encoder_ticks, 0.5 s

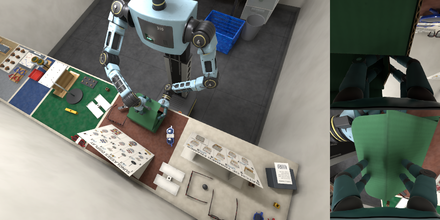R joints 56 8 -72 76 67 -99 64, 415 11 180, -25 1 -97, 97 -3 -25, 70, tips 18 -44 131, 19 43 131, -19 43 131, -19 -43 131. L joints 9 28 -77 89 -73 -72 29, 434 110 111, 99 6 -13, -7 99 -8, 1, tips 18 13 131, 19 -5 129, -19 -9 131, -19 8 131. Torso joints 859. Base. Camera 647 400 1112, -26 -25 -93, -46 88 -11
2680,2138,1232,2911,2808,926,2781,70,18,-44,131,19,43,131,-19,43,131,-19,-43,131,2156,2367,1171,3056,1213,1223,2381,1,18,13,131,19,-5,129,-19,-9,131,-19,8,131,859,0,0,2048

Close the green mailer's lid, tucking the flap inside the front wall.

2679,2140,1232,2912,2808,926,2781,70,18,-44,131,19,42,131,-19,43,131,-19,-43,132,2067,2514,1168,3232,1254,1164,2424,45,18,32,131,19,-30,131,-19,-31,131,-19,32,130,858,0,0,2048
